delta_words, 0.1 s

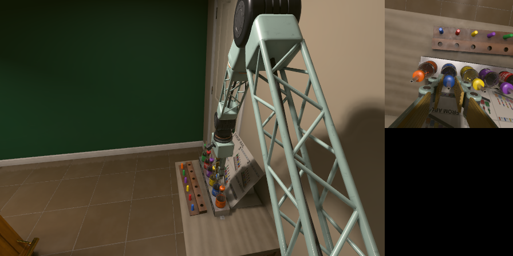R 148 750 739, 0 100 0, -16 0 99, 27. Base. Camera 967, 0 52 85, 100 0 0

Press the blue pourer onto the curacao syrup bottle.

R down 13 tipaway 0 close 27 B500500500
